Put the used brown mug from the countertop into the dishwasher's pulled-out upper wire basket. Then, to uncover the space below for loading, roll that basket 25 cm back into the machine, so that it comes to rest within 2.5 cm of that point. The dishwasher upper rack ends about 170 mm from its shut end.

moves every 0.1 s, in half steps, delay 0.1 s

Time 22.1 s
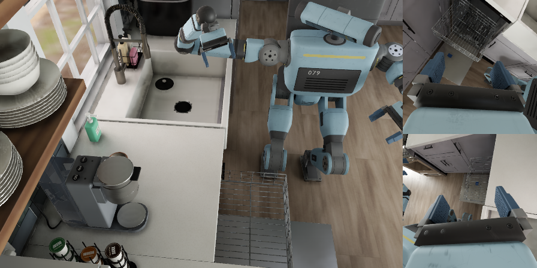C548 R511691515529560425404521480094e471734614 L651726457421559483472490595094e747774494

hold
R500496500 L500496500
R500482500e500482500 L500484500e500484500
R500466500e500468500 L500466500e500466500
R501454501e501454501 L501454501e499456499
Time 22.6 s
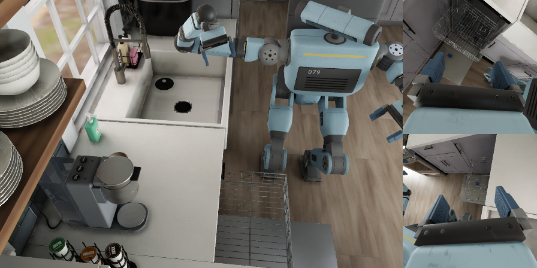C548 R511688515529560426404522480094e471732614 L651724457421559483472489595094e747772494

R500454500e501452504 L501454501e499456499
R499456499e501454501 L500456500e499456499
R500460500e500462500 L499460499e500460500
R500462500e500462500 L497462500e500460500
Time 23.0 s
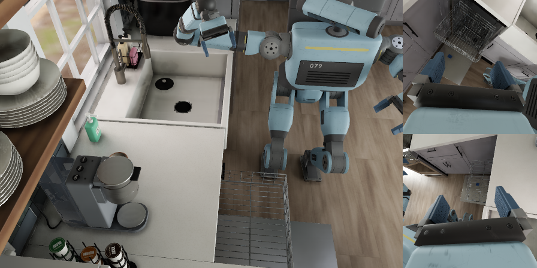C548 R511678515529560425404521480094e471722615 L651714457421559483472490595094e746763494

R500460500e500460500 L500460500e500460500
R500460500e500462500 L501460501e500460500
R500466500e499468499 L500466500e501464501
R500478500e499482496 L500478500e504474504
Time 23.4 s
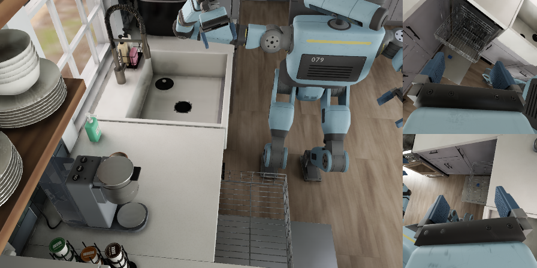C548 R511670515529560425404521480094e471713615 L651706457421559483472489595094e746754494

hold
hold
hold
hold
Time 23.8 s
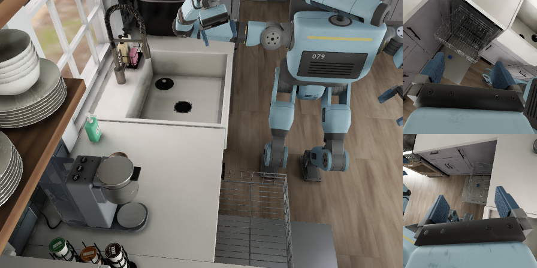C548 R511667515529560425404522480094e471711614 L651703457421559483472489595094e747751494

hold
R493510498499504501500
R480522493499508501500
R462540488497516503500
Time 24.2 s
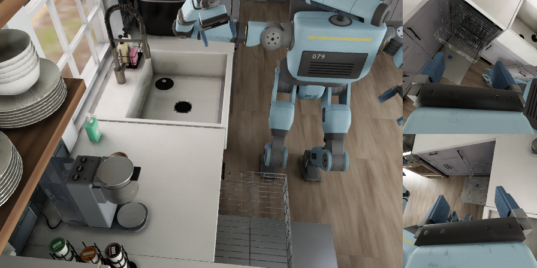C548 R510669515527560425404521482094e470712614 L651703457421559483472490595094e747751494

R448558485494524505500
R439570480494528505500
R432576476494532505500
R430578474496534504500
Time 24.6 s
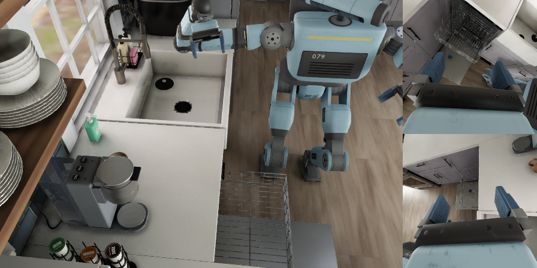C548 R498682511511557419402517499094e470729609 L651703457421559483472490595094e747751494

R430576472496534504500
R429576470496536504500
R429576467497536503500
R431574466499536501500
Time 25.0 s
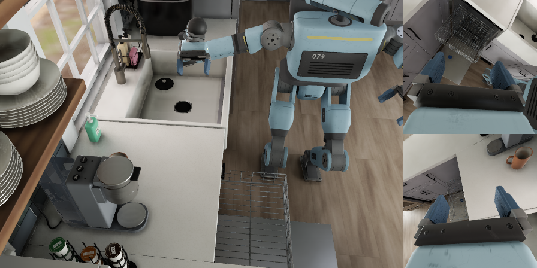C548 R483699504488554417404515524094e474747607 L651703457421559483472490595094e747751494

R429572464499536501500
R429572462499536501500
R430568459500538500500
R433566456501538499500
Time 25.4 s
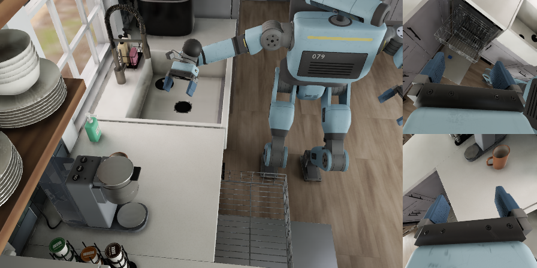C548 R467715496465554423414515549094e476754608 L651703457421559483472490595094e747751494

R434564455503536500500
R434562452504536499500
R436560451504536499500e489460467
R440554452504536499500e500492443
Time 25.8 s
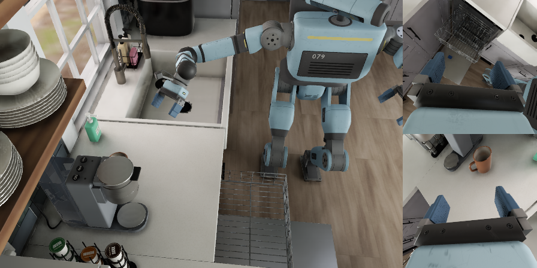C548 R453729486446556437431515571094e474748606 L651703457421559483471490595094e747751494

R443550452506534497500
R443550449509534498500
R443550444509534498500e526530401
R447546440510534499500e521502402
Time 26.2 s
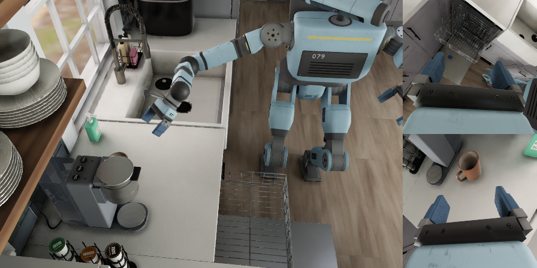C548 R442739477434559453450512585094e476751590 L651703457421559483471490595094e747750494

R447542440511534498500e518476405
R451536444511532498500e520466409 L500500500
R457530450513528499500e524466410
R468520462508522500500e523474430
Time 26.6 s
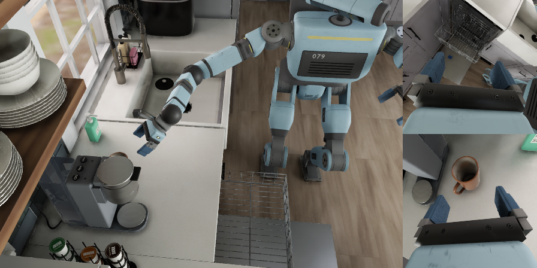C548 R430750462426564478475504597094e481749569 L651703457421559483471490595094e747750494

R478512476506514500500e516480455
R489504491503506500500e508490479
R496500498e500494494
hold
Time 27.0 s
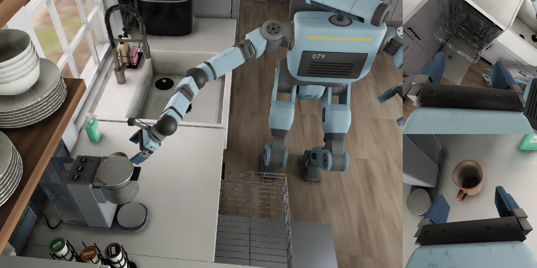C548 R426752457424564488484500599094e485745558 L651703457421559483471490595094e747750494

hold
R487506498e499492499
R473514495499496499500e494480500
R454528491500492497500e494472497 L500500500
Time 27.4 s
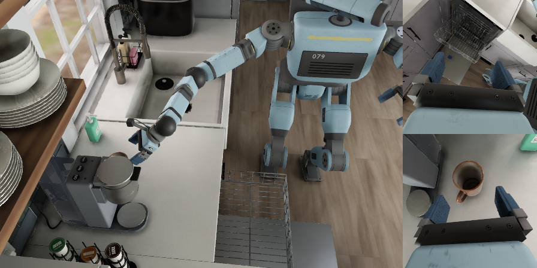C548 R425753457424564488484500599094e484744558 L651703457421559483472489595094e747750494

R438540489500490497500e498468489
R437546487e507474478
R444544489500498500500e514480468
R459534491e514482471
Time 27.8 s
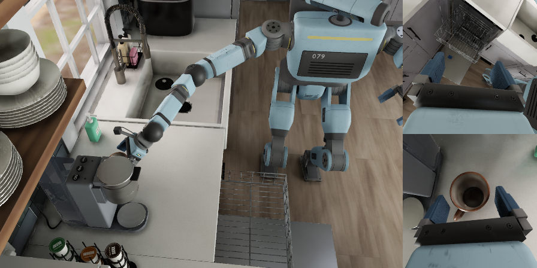C548 R411762455426566484478500598094e484737555 L651703457421559483471490595094e747750494

R475522493
R487510498
hold
hold
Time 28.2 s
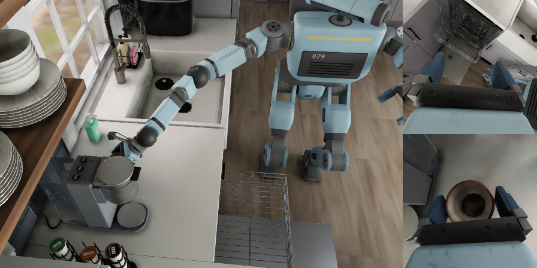C548 R406766454426565483478500598094e487735550 L651703457421559483472490595094e747750494

R500500500500500500460
R500500500500500500460
R501500499500500500460
R500500500500500500490
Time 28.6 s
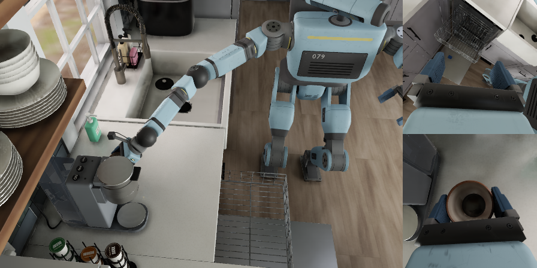C548 R406766454426565483478500598079e487735550 L651703457421559483472490595094e747750494

R500498500500500500490
R500492500500500500490
R501482499
R508464500
R517450501
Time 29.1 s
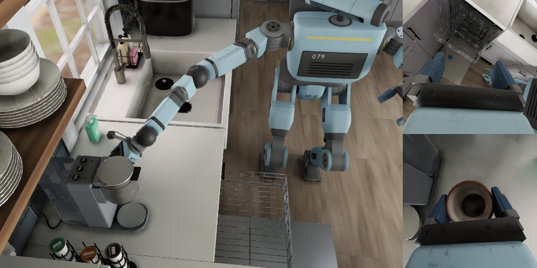C548 R407764453426566484478500598079e487735550 L651703457421559483472489595094e747751494

R530450500
R540462496
R534478496
R521488497
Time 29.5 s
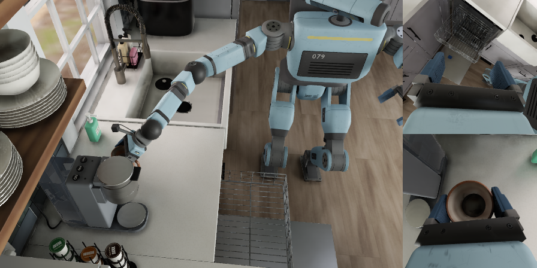C548 R413755453426565483478500598079e485732553 L651703457421559483472489595094e747750494

R510494499
hold
hold
hold
R516498499500498500500
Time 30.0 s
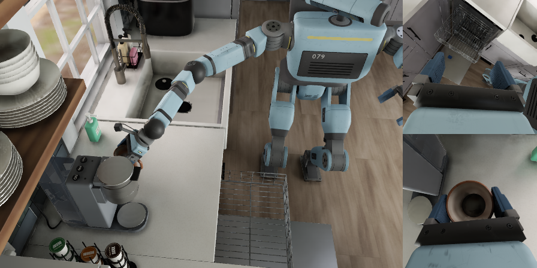C548 R415754453426565484478500598079e484732554 L651703457421559483472489595094e747750494

R533498497500496500500
R558498495500494500500
R582498492500490500500
R601498489500488500500
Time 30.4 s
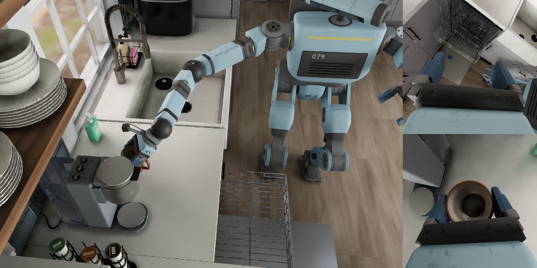C548 R424754452427565481474500597079e483733557 L651703457421559483472489595094e747750494

R609498489500488500500
R614498488500486500500
R614498488499486499500
R612498489499486499500
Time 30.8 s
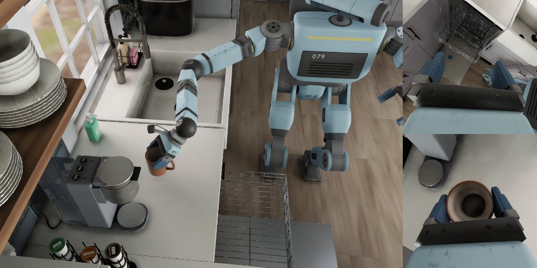C548 R445754450428565474466500594079e481735561 L651703457421559483472489595094e747751494

R612498489500486500500
R614498488500488500500e508502485
R614498488500488500500
R615498487501486499500
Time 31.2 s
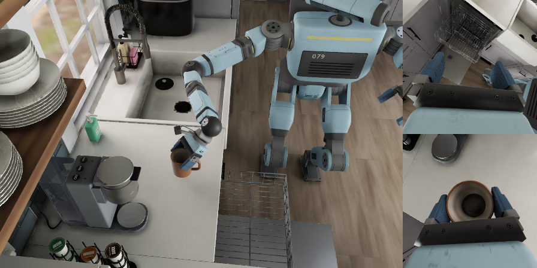C548 R473754447432565466456500590079e482736560 L651703457421559483472489595094e747750494

R614500488501486499500
R614504488500486500500
R614508488500486500500
R611512488500486500500
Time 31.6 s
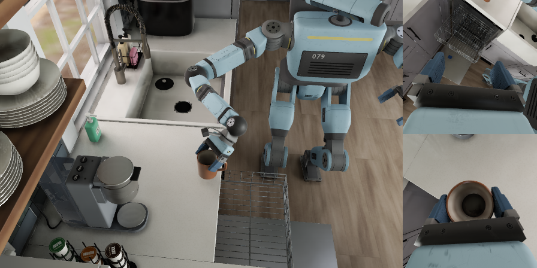C548 R498755444436565460446500584079e485739554 L651703457421559483472489595094e747750494

R609518489500488500500
R607530489500488500500e528514463
R604540489500486500500
R600550490500486500500
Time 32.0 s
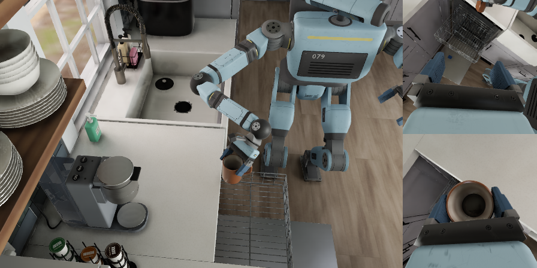C548 R521760442440565454439500579079e491742546 L651703457421559483472489595094e747750494

R592562491499486499500e531520469
R582572492500486500500e525510474
R572580493500486500500e526520478
R561592496501486499500e528536486
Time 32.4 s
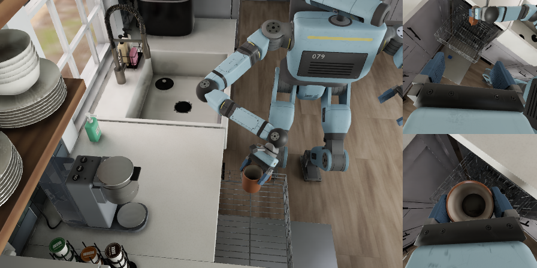C548 R539773440445565448432500573079e498747539 L651703457421559483471489595094e747750494

R550598495500486500500e526544493
R540602496500486500500e523540495
R531604499500486500500
R520604498500488500500
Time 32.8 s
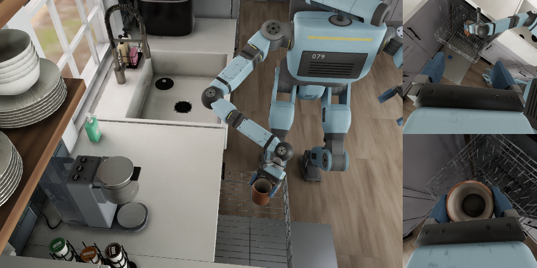C548 R551797439451565442424500564079e504755537 L651703457421559483471490595094e747750494

R514608498500488500500e514526501
R508610500500486500500e510500491
R504608499501486499500e511482479
R501608499501486499500e520476468
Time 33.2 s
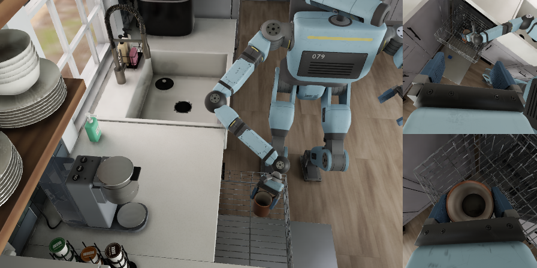C548 R554822438457565437417500556079e507761536 L651703457421559483471489595094e747750494

R500606500500488500500e529478463
R500598503500492500500e536484462
R499584501501496499500e540494466
R500562500500498500500e537498472
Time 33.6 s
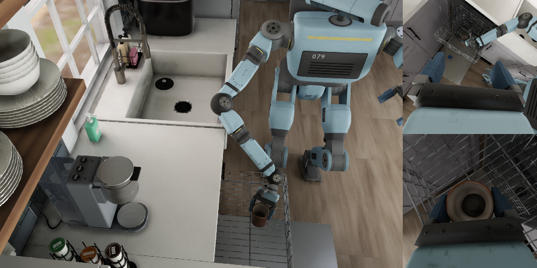C548 R554845438462565434413500550079e514757528 L651703457421559483472489595094e747751494

R500544503e526506484
R500530503e517510492
R500520500e513504493
R501510501e507502496
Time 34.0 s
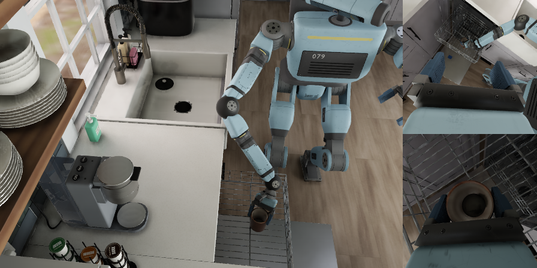C548 R554854438462565434413500550079e520758524 L651703457421559483471489595094e747750494

Re501500499
hold
hold
R500500500
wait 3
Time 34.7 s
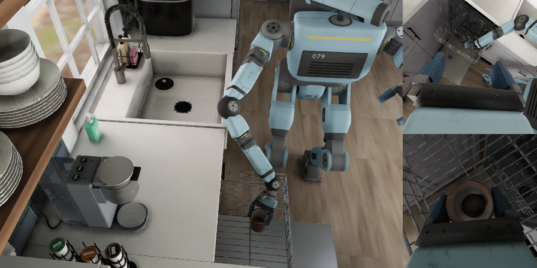C548 R554854438462565434413500550079e521758524 L651703457421559483472489595094e747750494

R500498500
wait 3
R500498500500500500514
R500500500
hold
hold
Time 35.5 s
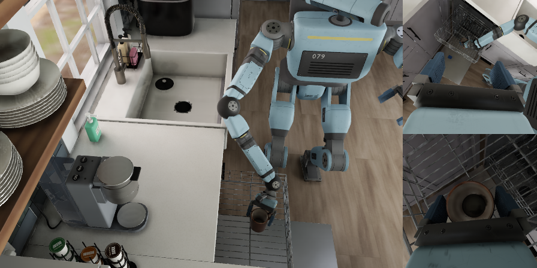C548 R554854438462565434413500550093e521758524 L651703457421559483472490595094e747750494

hold
R503496506
R505490512
R510472520
R518450532501500499460
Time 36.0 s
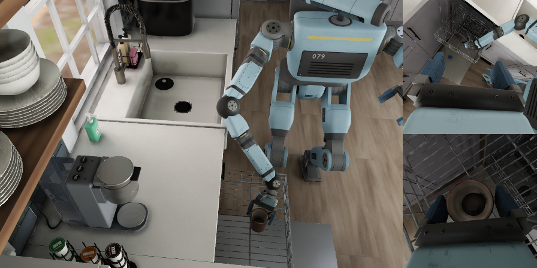C548 R555853439462565434413500550093e520757524 L651703457421559483472489595094e747750494

R536440524501504499460e485464495
R556446508501512499460
R574464483503520497460
R581486464504528496460
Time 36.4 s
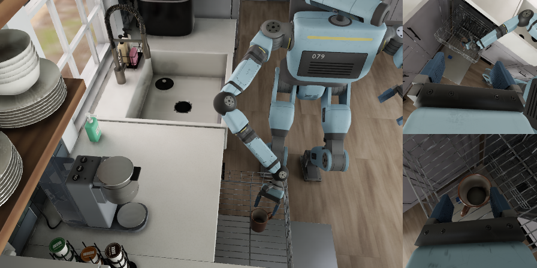C548 R562842444460566436415500553064e518751523 L651703458421559483472490595094e747751494

R586500451504530496460
R587502450504532496460e615524457
R586502451504532496476
R584502450503530497500
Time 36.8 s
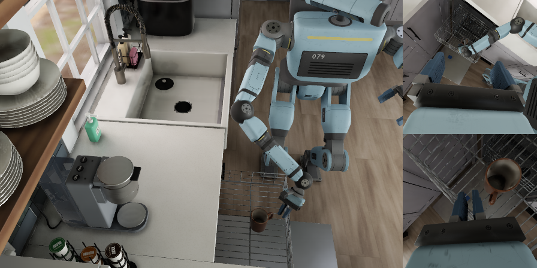C548 R578841436451569447427501568013e539757514 L651703457421559483472490595094e747750494

R567522460503524497500
R539548475501514499500
R515554489
R502540496500500500500
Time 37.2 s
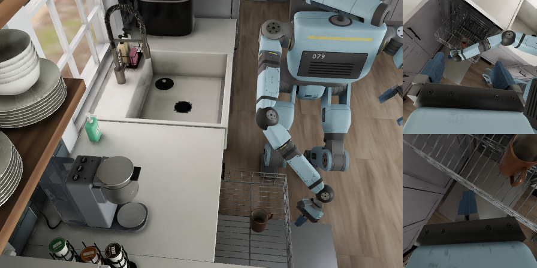C548 R595846426443572460443500582000e564764511 L651703457421559483472490595094e747750494

R496522498
R497510500
hold
hold
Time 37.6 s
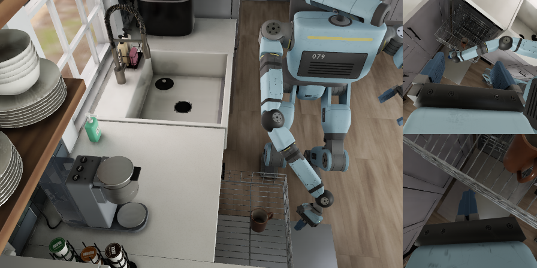C548 R595851425442572461443500582000e569767512 L651703457421559483471490595094e747750494

R497500500
R490500501
R479502500
R462504503500502500500
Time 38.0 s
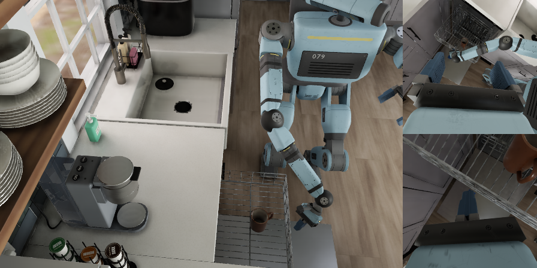C548 R594851425442572460443500582000e568767512 L651703457421559483472489595094e747750494

R446502503500506500500
R423502505500510500500
R403502507499514501500
R396502508499516501500
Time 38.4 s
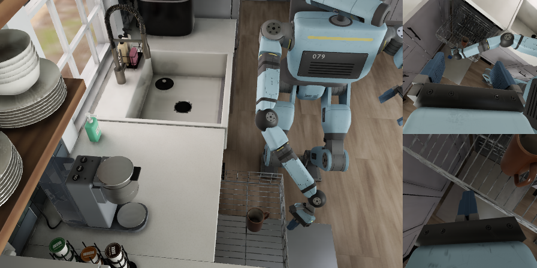C548 R585852426442572462445500584000e561767512 L651703457421559483472489595094e747751494

R396502508501516501500
R396502508501516501500
R398502510499516501500
R396502508499516501500
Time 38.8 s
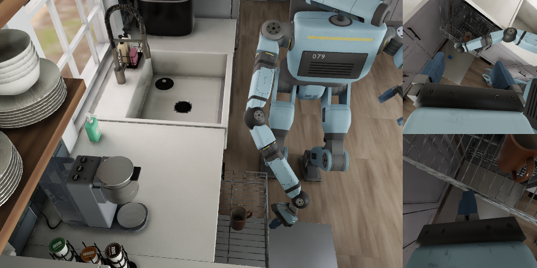C548 R565852428438572468454500589000e549766515 L651703457421559483472489595094e747751494

R396502508500516503500
R398502510500516503500
R398502510500514500500
R405502509500514500500
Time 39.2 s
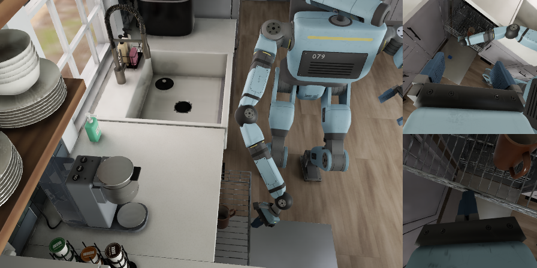C548 R548852429435571474463500593000e539765517 L651703457421559483472490595094e747751494

R415502508500512503500
R437504506500510503500
R456504505
R476502503500504500500
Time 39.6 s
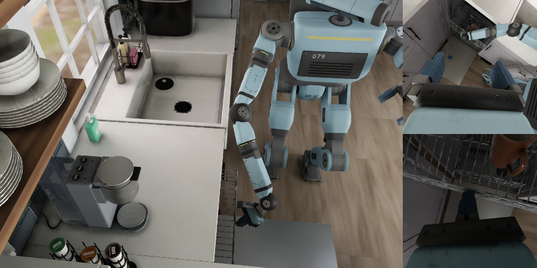C548 R531852431432571479471500596000e534764520 L651703457421559483472490595094e747750494

hold
hold
hold
R499500501
R511496500
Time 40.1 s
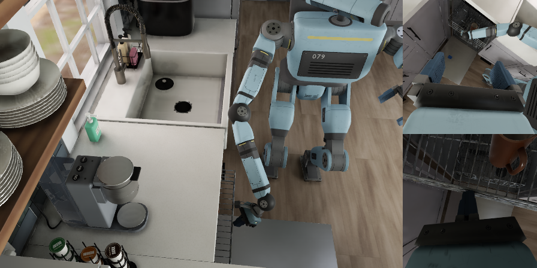C548 R528851431432571481473500596000e533764520 L651703457421559483472489595094e747750494

R538490497
R561480493500500500540
R577466495500500500540e519480482
R581456499500500500540
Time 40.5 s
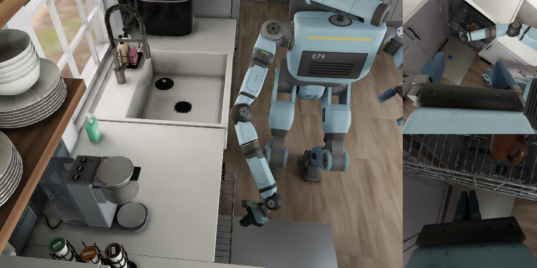C548 R535849431432571481473500596003e536764519 L651703457421559483472490595094e747750494

R579452503500500500540
R579450503500500500540
R571454503500500500530
R559460503
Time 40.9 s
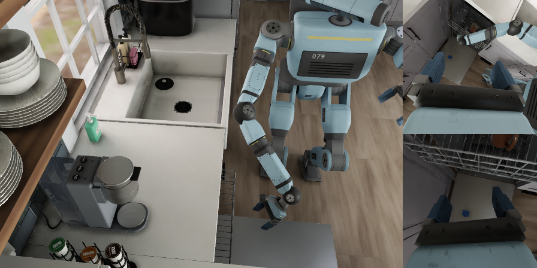C548 R555838431432571481473500596092e538759515 L651703457421559483472490595094e747750494

R540472502
R525484501
R511494500
R504498499
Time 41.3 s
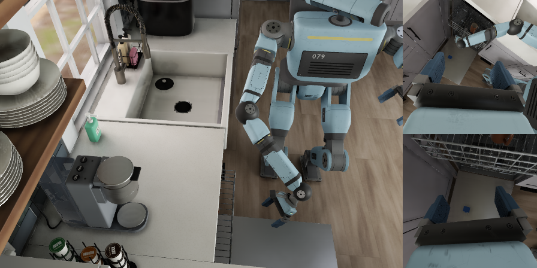C548 R562832431432570481473500596094e541756513 L651703457421559483472490595094e747750494

hold
R500500500
hold
hold
